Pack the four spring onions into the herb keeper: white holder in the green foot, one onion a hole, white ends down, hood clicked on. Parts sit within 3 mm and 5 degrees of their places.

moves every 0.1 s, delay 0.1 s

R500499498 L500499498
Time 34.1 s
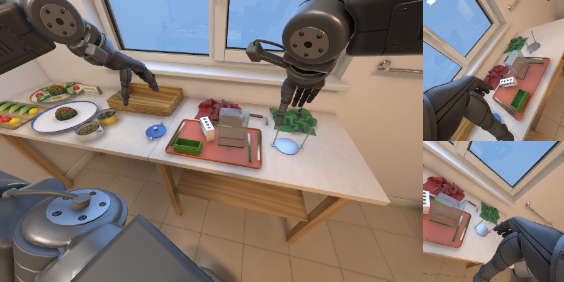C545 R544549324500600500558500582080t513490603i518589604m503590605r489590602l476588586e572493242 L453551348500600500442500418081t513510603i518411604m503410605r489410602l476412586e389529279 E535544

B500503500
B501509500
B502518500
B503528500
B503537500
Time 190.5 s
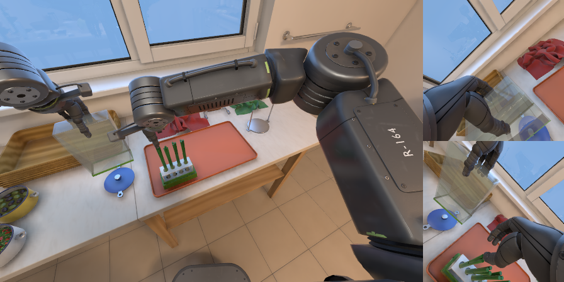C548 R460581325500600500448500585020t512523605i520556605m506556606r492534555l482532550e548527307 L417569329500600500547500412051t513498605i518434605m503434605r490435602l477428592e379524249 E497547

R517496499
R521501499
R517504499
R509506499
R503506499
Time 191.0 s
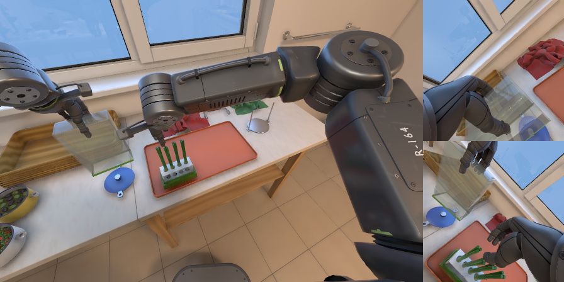C548 R465580325500600500448500585020t512523605i520556605m506556606r492534555l482532550e553526307 L417569329500600500547500412051t513498605i518434605m503434605r490435602l477428592e378524249 E497547

R501505499
Re498498499
hold
hold
Rt500499500
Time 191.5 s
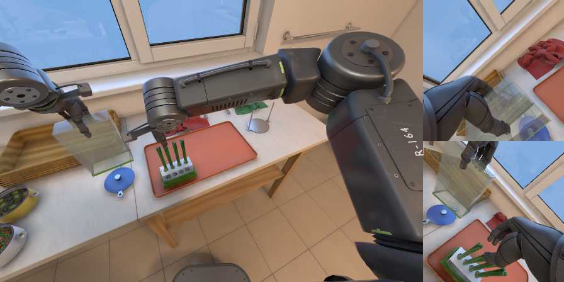C548 R466582325500600500448500585020t513523604i520556605m506556606r492534555l482532550e554526308 L417569329500600500547500412051t513498605i518434605m503434605r490435602l477428592e379524250 E497547

hold
hold
R500500502
R499500505
R498500507
R498500507
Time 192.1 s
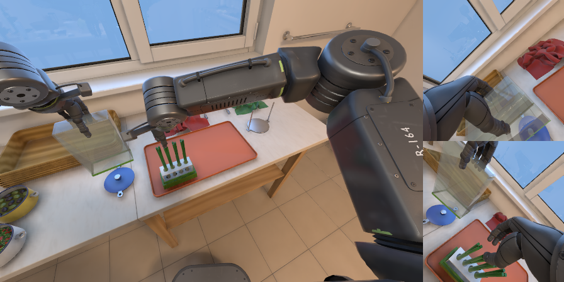C548 R465582326500600500448500585020t513523604i520556605m506556606r492534555l482532550e553526307 L417569329500600500547500412051t513498605i518434605m503434605r490435602l477428592e379524250 E497547

R498500505
hold
Rt500499500
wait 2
Lt500484500m499504499
R501499499
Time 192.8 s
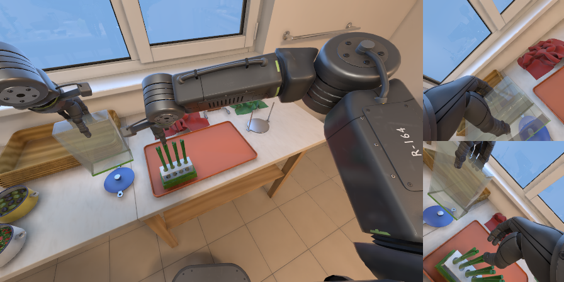C548 R464582328500600500448500585021t513522604i520556605m506556606r492534555l482532550e553527308 L417569329500600500547500412051t513498605i518434605m503434605r490435602l477428592e379524250 E497547

hold
hold
R501498500
R501497499t500500501
R501496499
R501495499t500501500
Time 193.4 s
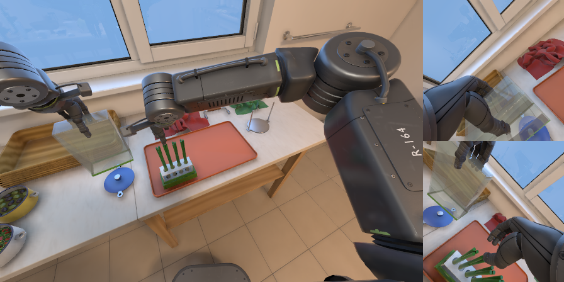C548 R464581328500600500448500585021t513522605i520556605m506556606r492534555l482532550e553527307 L417569329500600500547500412051t513498605i518434605m502434605r490435602l477428592e379524249 E497547

R501492499
R501490499
hold
R501495499
hold
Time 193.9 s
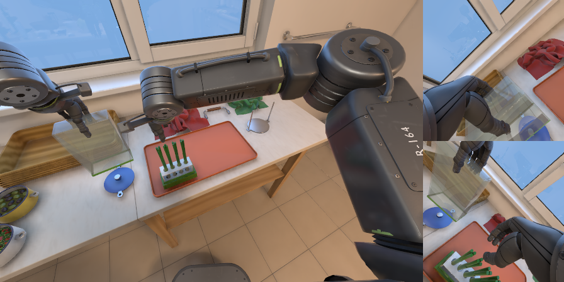C548 R464579328500600500448500585020t513523605i520556605m506556606r492534555l482532550e553526307 L417569329500600500547500412051t513498605i518434605m502434605r490435602l477428592e379524249 E497547

hold
hold
hold
hold
hold
hold
hold
hold
Lt499484500m501504499
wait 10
R509496497502499501500 L503490498500501500500
R519494495503497501500 L507480498501502501500
R537491490506493502500 L520469498501504501500
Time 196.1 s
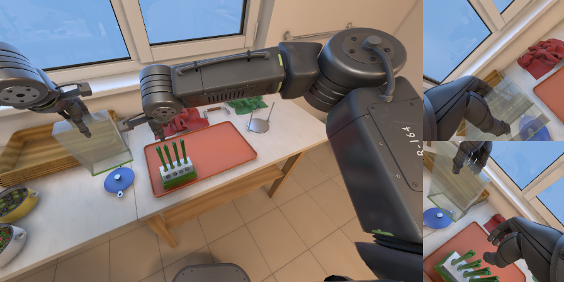C548 R465578328500600500448500585020t513523605i520556605m506556606r492534555l482532550e553525307 L417568329500600500547500411051t513498605i518434605m503434605r490435602l477428592e379524249 E497547

R552491485507489502500e558496491 L534461499502506502500
R562498478507485501500e570501487 L546458500502506501500
R566509473505482500500e573509483 L551456501502506501500
R563523469501481499500e570518481 L553456501502506501500
R558534467498480498500 L553457502502506501500
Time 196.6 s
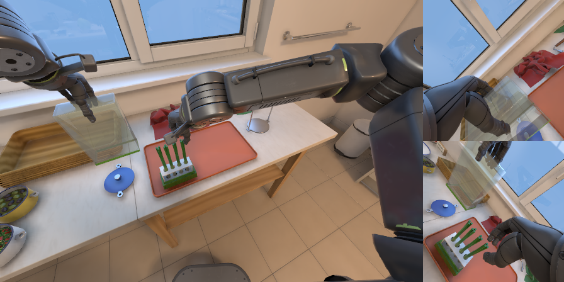C548 R484577322497600509435491575020t513523605i520556605m506556606r492534555l482532550e576525303 L430554329498600503540503409051t513498605i518434605m503434605r490435602l477428592e385513253 E497547

R552541468496481497500 L555460503502505501500e538463516
R548543471495483496500 L557465502502504500500e544461512
R543539476494486497500 L559474499e548461509
R536533481494488497500 L559485495500501499500e547467509
R526524486495492498500 L553496492499499499500e541476511
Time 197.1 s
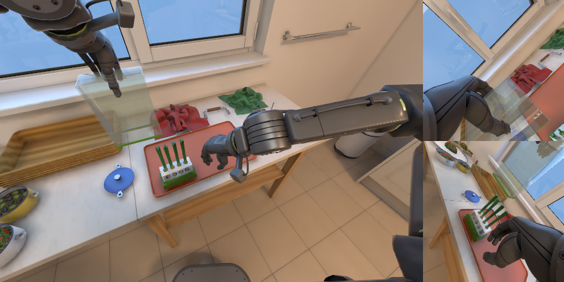C548 R505592310498600504418496557020t513523605i520556605m506556606r492534555l482532550e599536294 L452538330497600505534506406051t513498605i518434605m503434605r490435602l477428592e401497258 E497547

R517516491 L543503490499498498500e533484511
R508509495 L530506491499497498500
L518506493499497498500
L509504495
hold
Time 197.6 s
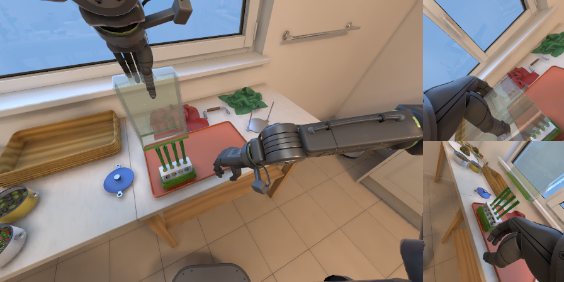C548 R512599307500600500414500551020t513523605i520556605m506556606r492534555l482532550e605540289 L469539327499600504537504407051t513498605i518434605m503434605r490435602l477428592e414490262 E497547

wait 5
R499499499 L499499499
hold
hold
R499500499 L498511498
L498523498
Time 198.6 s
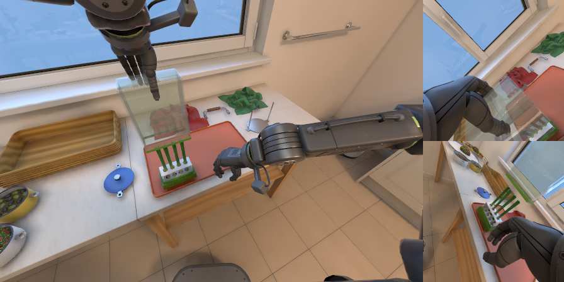C548 R512599307500600500414500551020t513523605i520556605m506556606r492534555l482532550e605540289 L470540327499600503537503407051t513498605i518434605m503434605r490435602l477428592e415490262 E497547

L499535498
L499541499e501506512
L500546499e503506514
L500548499e505507516
L501548497501500500500e508507519
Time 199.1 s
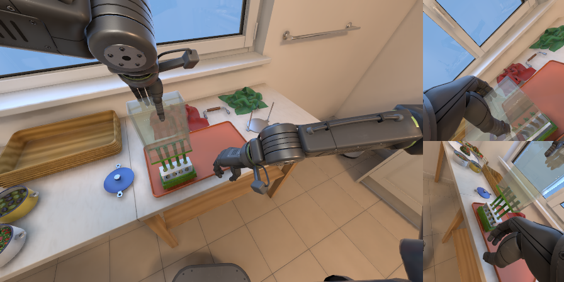C548 R512599307500600500414500551020t513523605i520556605m506556606r492534555l482532550e605540289 L469555327499600503537503407051t513498605i518434605m503434605r490435602l477428592e414492265 E497547

L503547496502500501500e512506520
L504543495503500502500
L505539494503500503500
L506533494503500503500
L506527494502500503500
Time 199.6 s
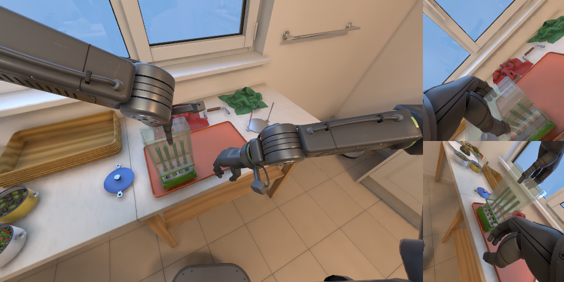C548 R512599307500600500414500551020t513523605i520556605m506556606r492534555l482532550e605540289 L471574325497600506537507407051t513498605i518434605m503434605r490435602l477428592e419494273 E497547

L504519495
L502512497
hold
hold
hold
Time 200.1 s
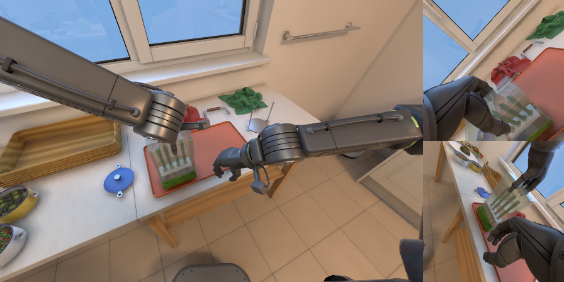C548 R512599307500600500414500551020t513523605i520556605m506556606r492534555l482532550e605540289 L472581324495600508537509408051t513498605i518434605m503434605r490435602l477428592e424496278 E497547

hold
hold
L500502499
L500504499
L500505499t498484499m500505498
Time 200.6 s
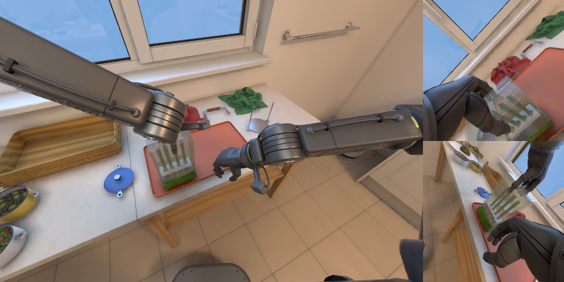C548 R512599307500600500414500551020t513523605i520556605m506556606r492534555l482532550e605540289 L472581325495600508537509408051t513498605i518434605m503434605r490435602l477428592e424496278 E497547

hold
L498502499
L497500500
L495500500
L495500501
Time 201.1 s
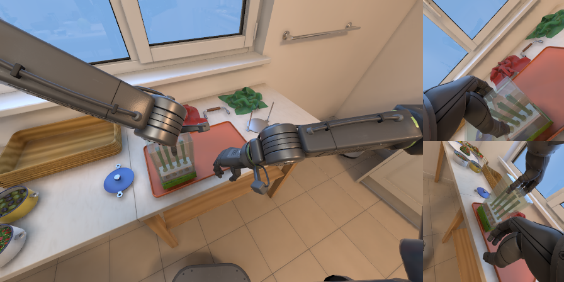C548 R512599307500600500414500551020t513523605i520556605m506556606r492534555l482532550e605540289 L472582325495600508537509408051t512498604i518435605m503435604r490435602l477428592e424497279 E497547

L494500502499500499500
L494501503498500498500
L493501504497500497500t500484500m500504499
L494502504497500496500e490504499
L496502502
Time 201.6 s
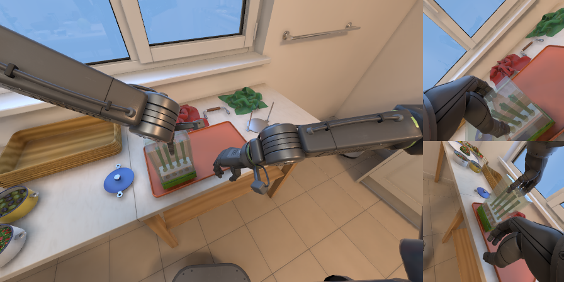C548 R512599307500600500414500551020t513523605i520556605m506556606r492534555l482532550e605540289 L470583326497600505537506407051t512498604i518435605m503435604r490435602l477428592e421498279 E497547

L499502500
L501502499
L502502498
hold
hold
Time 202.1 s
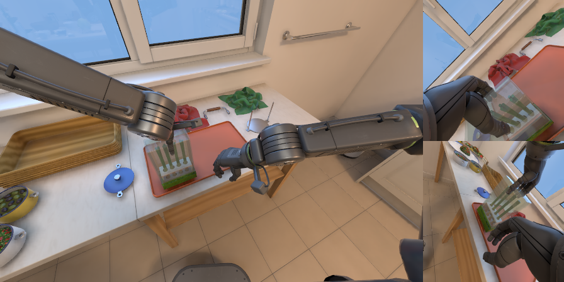C548 R512599307500600500414500551020t513523605i520556605m506556606r492534555l482532550e605540289 L469584327499600504537504407051t513498604i518435605m503435604r490435602l477428592e420499279 E497547

hold
L499500499t500480500i500510498
L500502499t500476499i500512498m501506499r501504499
L500504499
L500506499t500476499
L499507499i500513498
